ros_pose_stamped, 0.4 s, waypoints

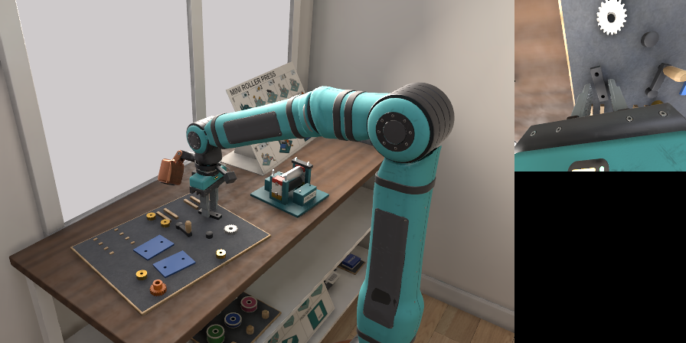R 574 -165 29, 0 0 -100, 11 99 0, 30. Camera 32 795 740, 34 -81 -47, -92 -39 2
pose: {position: {x: 0.5743, y: -0.1646, z: 0.0292}, orientation: {x: -0.054, y: -0.999, z: -0.002, w: 0.001}}
gripper: {position: 0.0299}

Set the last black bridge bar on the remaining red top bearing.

pose: {position: {x: 0.5743, y: -0.1647, z: 0.0252}, orientation: {x: -0.056, y: -0.998, z: -0.002, w: 0.001}}
gripper: {position: 0.0000}
